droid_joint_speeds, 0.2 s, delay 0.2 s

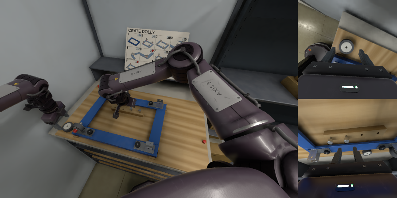R joints 100 4 -119 79 -74 -13 20, 590 -67 108, 41 -28 -87, 56 83 0, 36. L joints 96 32 -120 57 -70 15 11, 615 326 80, 2 6 -100, 96 -28 0, 76. Torso joints 773. Base. Camera 133 -26 643, 63 -23 -74, -34 -94 0

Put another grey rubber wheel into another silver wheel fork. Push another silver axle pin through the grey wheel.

[0.00, 0.00, 0.00, -0.01, 0.00, 0.00, -0.01, 0.68, 0.00, 0.00, 0.00, -0.01, 0.00, 0.00, 0.00, 0.31, 0.000, 0.000, 0.000, 0.00]
